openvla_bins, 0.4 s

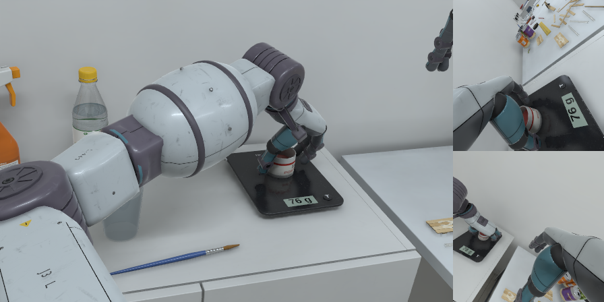R 386 -121 903, -7 87 49, -28 -48 83, 119, tips 21 -14 152, 30 130 154, 6 130 155. L 113 18 1081, -27 67 69, -80 24 -55, 80, tips 21 -7 153, 30 -108 155, 5 -108 155. Camera 579, 7 -87 -48

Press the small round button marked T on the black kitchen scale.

128 128 128 128 128 128 255 128 128 128 128 128 128 128 128 128 136 108 107 121 127 126 172 128 128 128 128 128 128 128 128 128
